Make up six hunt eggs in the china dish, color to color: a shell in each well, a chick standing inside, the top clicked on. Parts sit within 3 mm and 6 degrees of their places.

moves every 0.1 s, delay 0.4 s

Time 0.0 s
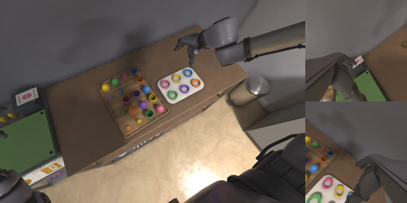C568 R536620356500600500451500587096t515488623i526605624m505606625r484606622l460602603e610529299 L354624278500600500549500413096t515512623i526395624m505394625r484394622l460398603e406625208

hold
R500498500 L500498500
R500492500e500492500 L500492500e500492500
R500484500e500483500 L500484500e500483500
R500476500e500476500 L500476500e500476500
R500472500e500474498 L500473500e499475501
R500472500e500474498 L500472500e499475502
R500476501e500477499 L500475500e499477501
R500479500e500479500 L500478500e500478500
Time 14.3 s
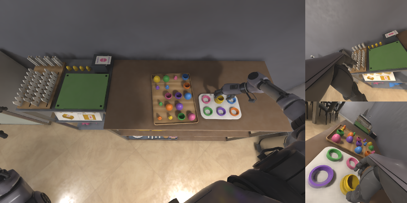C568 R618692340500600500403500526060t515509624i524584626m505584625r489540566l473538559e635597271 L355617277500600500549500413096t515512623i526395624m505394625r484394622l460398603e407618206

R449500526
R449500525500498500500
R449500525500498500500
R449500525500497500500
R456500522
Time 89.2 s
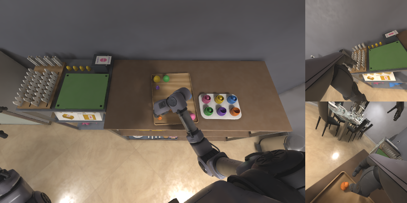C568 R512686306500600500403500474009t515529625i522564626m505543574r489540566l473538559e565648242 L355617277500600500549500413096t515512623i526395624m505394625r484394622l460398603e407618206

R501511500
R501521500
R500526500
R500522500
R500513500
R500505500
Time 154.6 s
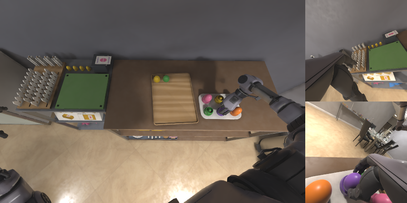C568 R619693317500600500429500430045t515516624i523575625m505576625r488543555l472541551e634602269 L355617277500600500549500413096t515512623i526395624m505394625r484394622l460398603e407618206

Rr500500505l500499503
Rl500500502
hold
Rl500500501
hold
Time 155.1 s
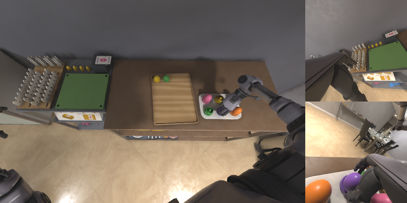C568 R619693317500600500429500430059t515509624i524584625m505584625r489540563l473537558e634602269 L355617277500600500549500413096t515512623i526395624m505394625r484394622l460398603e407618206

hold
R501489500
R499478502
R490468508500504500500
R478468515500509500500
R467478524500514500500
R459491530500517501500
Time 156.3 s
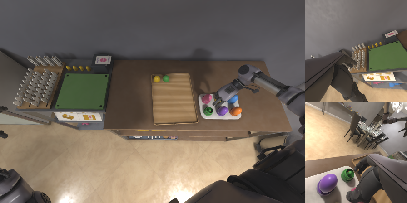C568 R604680328500600500416500446059t515510624i524584625m505584625r489541566l473537559e636592274 L355617277500600500549500413096t515512623i526395624m505394625r484394622l460398603e407618206

R454500534501520500500
R455501533501519500500
R454501533501520500500
R454501533501520500500
R455500533500520500500
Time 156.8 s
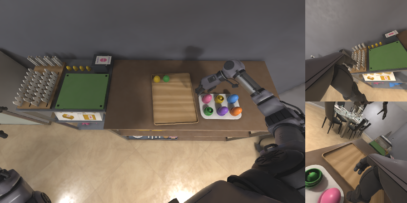C568 R583679343500600499403500475059t515510624i524584625m505584625r489541566l473537559e623611277 L355617277500600500549500413096t515512623i526395624m505394625r484394622l460398603e407618206

R455500533501519500500
R454502533501519500500
R456506532501519499500
R457511532501520499500
R457516531501520499500
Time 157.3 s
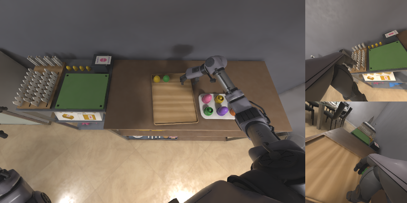C568 R558679361500600499401500514059t515510624i524584625m505584625r489541566l473537559e602625282 L355617277500600500549500413096t515512623i526395624m505394625r484394622l460398603e407618206

R459519530501519500500
R467516524501515500500
R477512517501511499500
R488508509501506499500
hold
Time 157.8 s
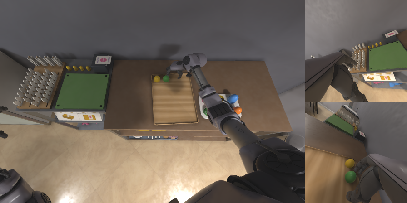C568 R535684378500600499411500546059t515510624i524584625m505584625r489541566l473537559e575629289 L355617277500600500549500413096t515512623i526395624m505394625r484394622l460398603e407618206

hold
hold
hold
hold
R500507500
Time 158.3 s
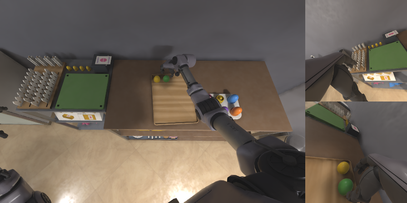C568 R526688384500600500418500558059t515510624i524584625m505584625r489541566l473537559e561627294 L355617277500600500549500413096t515512623i526395624m505394625r484394622l460398603e407618206

R500515500
R499523500
R500526500
R500523500
R499516500t500502500i500498500m500498500
R499509500t500505500i500495500m500495500
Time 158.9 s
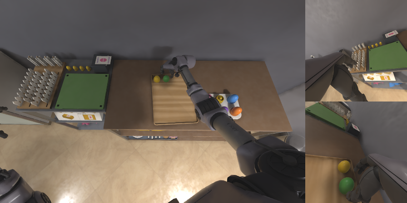C568 R526691384500600500418500558059t515510624i524584625m505584625r489541566l473537559e561626294 L355617277500600500549500413096t515512623i526395624m505394625r484394622l460398603e407618206

R500504500t500508500i499492500m500491500
Rt500510500i499490500m500490500
Rt500511500i499489500m500489500
R500501500t500498500i500495500m500499500
Rt501503499i500500499m500499499
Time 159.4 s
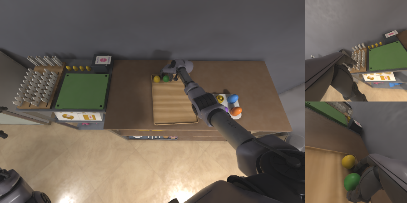C568 R526701384500600500418500558055t515512624i524582625m505582626r489541566l473537559e557622298 L355617277500600500549500413096t515512623i526395624m505394625r484394622l460398603e407618206

Rt501509498i500499499m500497498r500500498l500500498
R500499499t501514498i500497499m500495498r500500497
R500491500t501511498i500495499l500500497
R501481500t501511498i500494499m500493498r500500497
R503466498500497500500r500500497l500500498
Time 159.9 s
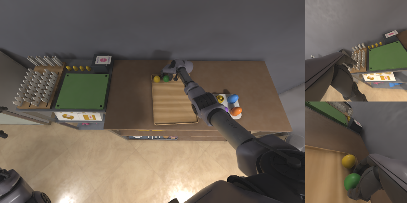C568 R526701384500600500418500558042t514516625i523572626m505573626r489541566l473537559e557622298 L355617277500600500549500413096t515512623i526395624m505394625r484394622l460398603e407618206

R506456494499494500500l500500498
R515454486500488500500r500500497l500500498
R525462476500483500500
R535476467499480500500m500494499r500501497l500501498
R540487462499480500500
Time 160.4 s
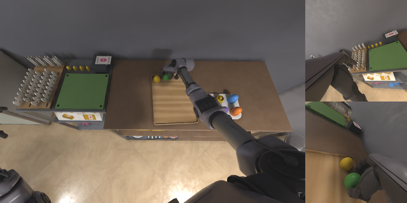C568 R527694383500600500418500557039t515519624i523573625m505573625r489541561l473537556e560626294 L355617277500600500549500413096t515512623i526395624m505394625r484394622l460398603e407618206

R541495461499480500500
R542499459499480501500t500511498r500501499l500501498
R541500461499480501500
R542500461499480500500
R542500461499480500500
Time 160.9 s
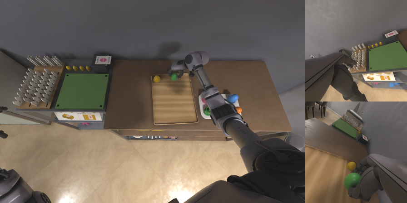C568 R540678371501600501405500532039t515519624i523573625m505573625r488541557l473538553e581630287 L355617277500600500549500413096t515512623i526395624m505394625r484394622l460398603e407618206

R541500461499481501500
R541500461499481501500
R542500460499480500500
R542500461499480500500
R541500462499481501500
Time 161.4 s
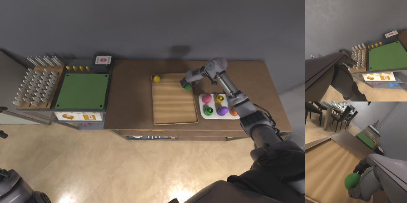C568 R561677351501600501400501498039t514519624i523573625m505573625r488542556l472539551e610623278 L355617277500600500549500413096t515512623i526395624m505394625r484394622l460398603e407618206

R542500461499481501500
R541500462499481500500
R533500470500484500500
R524499478500489500500
R513499488499494500500
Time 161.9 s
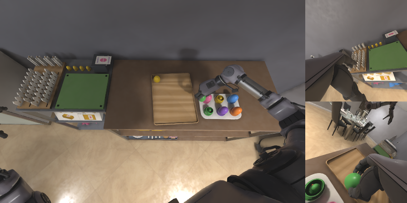C568 R581677331500600501407500464039t514519624i523573625m505573625r488542556l472539551e632602273 L355617277500600500549500413096t515512623i526395624m505394625r484394622l460398603e407618206

hold
hold
hold
R501509501t501513498i500494499m500492498l500501500
R501520501t502517497i499492499m500490497
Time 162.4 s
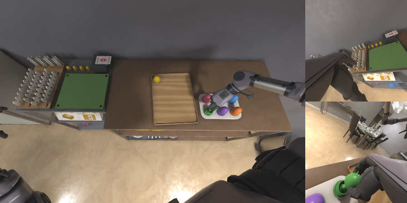C568 R596677317500600500418500443039t514519624i523573625m505573625r488542556l472539551e639577278 L355617277500600500549500413096t515512623i526395624m505394625r484394622l460398603e407618206

R500530499t502518497i499491499
R500531500t502519497m500490497r500501499
R501526501t501518496i499491498
R500518501
R501513501t502519496
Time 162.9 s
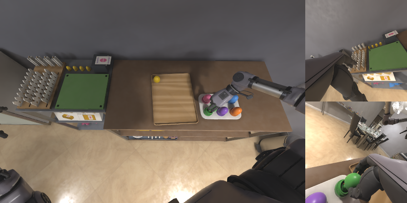C568 R596681317500600500418500443038t514520624i523572625m505573625r488542556l472540551e639587273 L355617277500600500549500413096t515512623i526395624m505394625r484394622l460398603e407618206

R500512500
R500511499
R500512499
R500513499
hold
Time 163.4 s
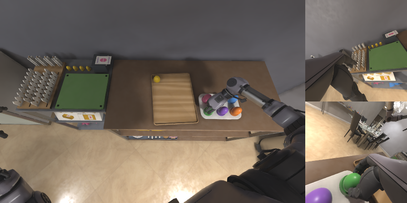C568 R597692317500600499418500443039t514519624i523572625m505573625r488543555l472540551e633605267 L355617277500600500549500413096t515512623i526395624m505394625r484394622l460398603e407618206

R500506498
R500499498
R500494498
R500490499
R500490500
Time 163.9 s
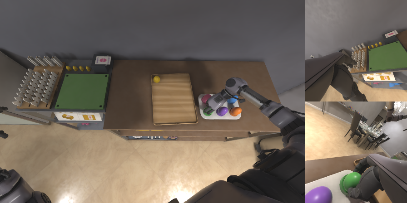C568 R596693318500600499418500442040t515519624i523573625m505574625r488543555l472540551e632607267 L355617277500600500549500413096t515512623i526395624m505394625r484394622l460398603e407618206

hold
hold
R500500500
hold
hold
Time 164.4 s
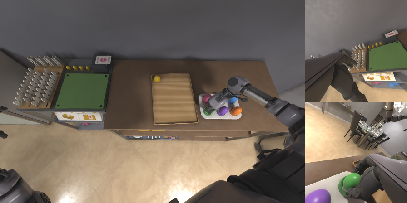C568 R597689317500600500418500443039t515519624i523573625m505573625r488543555l472540551e635601268 L355616277500600500549500413096t515512623i526395624m505394625r484394622l460398603e407618206

R500505500
R499509500t501515497i499493499m500492498
R499509500t500505500i500498500m500497500
Rt500499500i500501500m500501500
R500501501
Ri500501500m500501500
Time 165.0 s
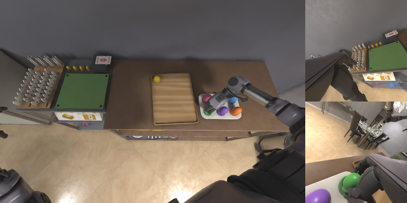C568 R597690317500600500418500443039t515519624i523573625m505573625r488543555l472540551e634602268 L355617277500600500549500413096t515512623i526395624m505394625r484394622l460398603e407618206

R500501500t500499500i500501500m500501500
Rt500497500i500503500m500503500
Rt500493500i501507500m500508500r500499503l500499502
Rt500493500i501509500m500508500r500497506l501498505
Rt500496500i501506500r500497506l501498506
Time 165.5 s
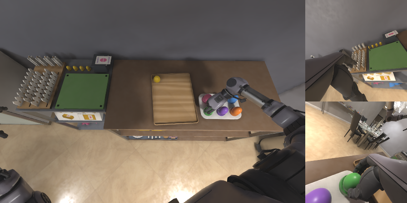C568 R596692318500600500418500443043t515517624i523574625m505575626r488543555l472540551e633605267 L355617277500600500549500413096t515512623i526395624m505394625r484394622l460398603e407618206

Ri500502500r500498506l500499505
Rr500500505l500500504
hold
Rr500500502
hold
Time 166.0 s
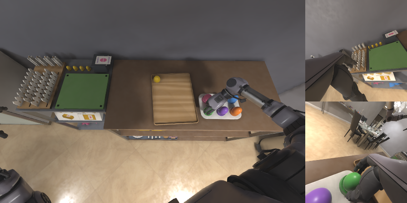C568 R596692318500600500418500443059t515510624i524583625m505583626r489540561l473538555e633605267 L355617277500600500549500413096t515512623i526395624m505394625r484394622l460398603e407618206

hold
R500489500
R498477502500501500500
R488469510500505500500
R474469519500510500500
R462480527500515500500
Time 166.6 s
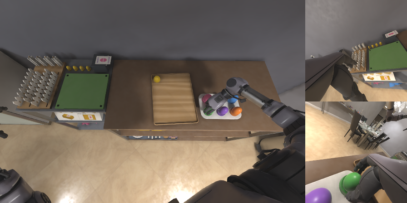C568 R596692318500600500418500443059t515510624i524583625m505584626r489540566l473538559e633605267 L355617277500600500549500413096t515512623i526395624m505394625r484394622l460398603e407618206

R457493533500519501500
R453500534500520501500
R451501536500520500500
R452500536501520500500
R453501536501520500500
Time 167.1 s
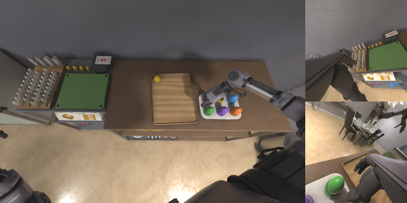C568 R589680323501600500413501451059t515510624i524583625m505584626r489540566l473538559e635597272 L355617277500600500549500413096t515512623i526395624m505394625r484394622l460398603e407618206

R453501536501521500500
R453501536501521500500
R452500536501520500500
R452500535501520500500
R452501536501520499500
